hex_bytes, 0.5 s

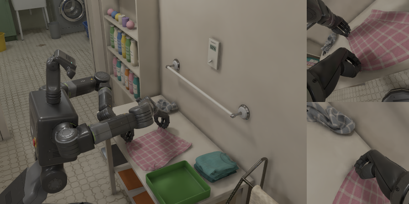R 14 1071 1553, 0 100 -1, 79 1 62, 0, tips 14 48 120, 21 57 125, 4 57 125, -13 52 122, -28 54 109. L -169 1070 1416, 0 100 -1, -83 -1 -56, 0, tips 16 -45 121, 19 -59 125, 4 -55 124, -13 -52 122, -28 -54 109. Base. Camera 1841, -1 50 86, 100 2 0

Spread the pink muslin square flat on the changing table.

7838216A27FF7FE7ADFFF8008008008008008008008008008008008008008008007FC7F06A98028028CCFFF8008008008078147FA80080080080080C8007FF80C800800800800
